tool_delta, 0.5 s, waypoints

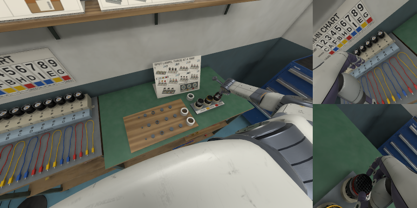R 516 656 555, -2 100 6, 76 -2 65, 25, tips 16 19 107, 16 74 108, 7 45 64, -10 42 57, -22 41 52. L -571 345 89, 0 100 0, 37 0 -93, 96, tips 15 12 123, 21 -106 124, 4 -106 125, -13 -107 122, -28 -104 102. Base. Head -22 55. Camera 746, 0 82 57, 100 0 0

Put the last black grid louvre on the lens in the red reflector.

R500500506500500500485t500503499i501497499m500500500r500500500l500500500 L500500500 B500500500 E500500
